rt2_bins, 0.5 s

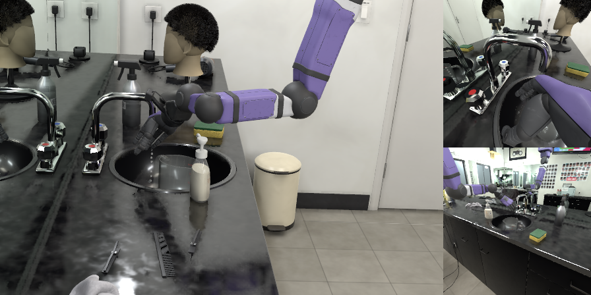R 31 513 87, -11 57 -82, 99 5 -9, 67, tips 15 6 122, 21 88 123, 4 89 123, -13 89 119, -27 89 104. Camera -1613 425 730, 93 -8 -36, -6 -100 6

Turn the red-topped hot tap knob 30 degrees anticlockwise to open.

0 129 197 147 128 115 108 71 128 128 128 128 128 128 128 128 128 128 128 128 128 128 128
